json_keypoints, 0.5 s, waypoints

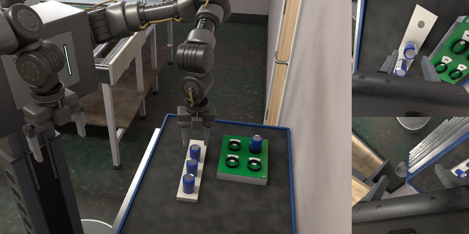R 365 -127 263, 0 0 -100, 0 100 0, 110. L 479 254 89, 0 0 -100, 76 66 0, 54. Base. Camera 999 -460 799, -53 63 -57, 77 64 -1
{"right": {"points": [365.4, -127.3, 383.1, 365.3, -192.2, 263.1, 365.4, -62.2, 263.1]}, "left": {"points": [479.1, 253.3, 208.7, 506.8, 277.7, 88.7, 451.0, 229.3, 88.7]}, "base": [0.0, 0.0, 0.000]}

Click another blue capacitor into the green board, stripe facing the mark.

{"right": {"points": [365.8, -127.0, 383.0, 365.7, -192.0, 263.0, 365.8, -62.0, 263.0]}, "left": {"points": [479.2, 254.1, 163.1, 507.0, 278.4, 43.1, 451.1, 230.0, 43.2]}}
